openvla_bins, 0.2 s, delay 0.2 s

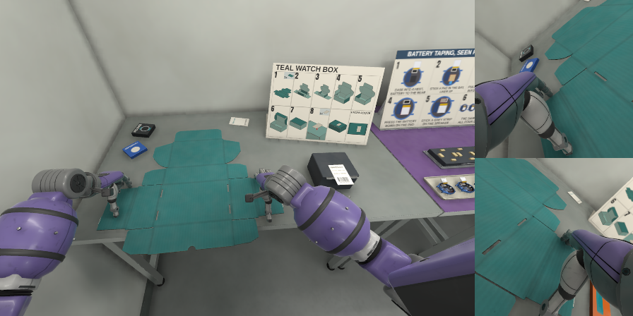R 83 134 643, 2 73 68, -13 -67 73, 96, tips 15 -37 106, 21 130 107, 4 130 108, -13 131 104. L -368 127 632, 0 73 68, 3 68 -73, 68, tips 15 12 123, 15 -97 125, 6 -44 74, -10 -40 66. Base. Head -17 46. Camera 1407, 0 -70 -72

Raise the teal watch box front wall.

129 130 125 128 128 128 255 128 128 128 128 128 128 128 128 128 128 128 128 128 132 125 128 128 128 174 128 128 128 128 128 128 128 128 128 128 128 128 128 128 128 128 128
